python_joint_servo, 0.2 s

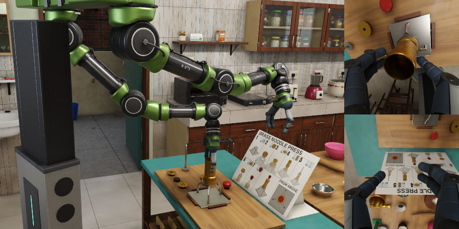R joints 8 61 37 -40 -107 -94, 725 -376 379, -11 4 -99, 28 96 1, 61, tips 0 -40 145, 12 39 146, -12 38 146. L joints -37 39 51 27 -90 87, 556 -161 189, 14 17 -98, -62 -75 -22, 58, tips 0 38 146, 12 -37 147, -12 -37 147. Torso joints 794. Base. Camera -526 -1037 774, 67 70 -25, 73 -69 2
right.servo_j([0.137, 1.071, 0.652, -0.701, -1.870, -1.635])
right.gripper.move(0.061)
right.move_thumb(0.000, -0.040, 0.145)
right.move_index(0.012, 0.039, 0.146)
right.move_middle(-0.012, 0.038, 0.146)
left.servo_j([-0.645, 0.674, 0.886, 0.477, -1.577, 1.522])
left.gripper.move(0.058)
left.move_thumb(0.000, 0.038, 0.146)
left.move_index(0.012, -0.037, 0.147)
left.move_middle(-0.012, -0.037, 0.147)
torso.move(0.794)
base.move(0.000, 0.000, 0.000)

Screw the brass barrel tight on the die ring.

right.servo_j([0.138, 1.072, 0.651, -0.700, -1.869, -1.635])
right.gripper.move(0.062)
right.move_thumb(0.000, -0.041, 0.145)
left.servo_j([-0.646, 0.645, 0.938, 0.467, -1.445, 1.822])
left.move_thumb(0.000, 0.039, 0.146)
left.move_middle(-0.012, -0.038, 0.147)
